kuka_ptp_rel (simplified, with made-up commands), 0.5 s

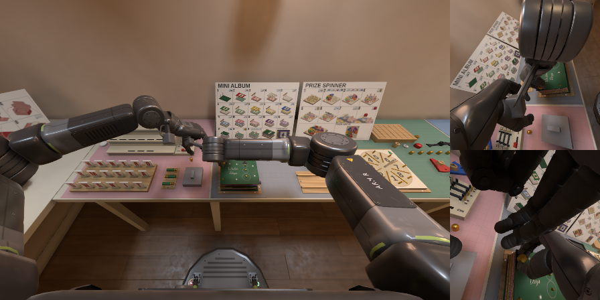R joints 76 11 -93 95 39 -96 107, 477 9 78, 0 1 -100, 93 -38 -1, 13, tips 14 30 125, 25 58 126, 7 59 126, -10 43 56, -22 41 51. L joints 86 48 -87 107 87 -53 -2, 465 108 173, -1 0 -100, -50 87 0, 28, tips 15 -25 125, 24 -68 125, 6 -68 126, -10 -40 66, -21 -39 59. Torso joints 313. Base. Head 0 47. Camera 85 2 602, 66 0 -75, 0 -100 0

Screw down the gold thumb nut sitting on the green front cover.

R: PTP_REL {A1 5.19, A2 13.20, A3 -5.07, A4 6.62, A5 5.96, A6 36.25, A7 -43.19}
R: GRIP(27.1)
R: SET_thumb({thumb_x 0.8, thumb_y -6.7, thumb_z -0.1})
R: SET_index({index_x -0.2, index_y 8.5, index_z 0.1})
R: SET_middle({middle_x 0.0, middle_y 7.4, middle_z 0.2})
R: SET_ring({ring_x -0.2, ring_y -1.1, ring_z 5.7})
R: SET_little({little_x 0.0, little_y -2.1, little_z 3.7})
L: PTP_REL {A1 0.18, A2 0.11, A3 0.11, A4 0.14, A5 0.13, A6 -0.15, A7 0.04}
L: GRIP(27.5)
SET_torso({t1 -1.5})
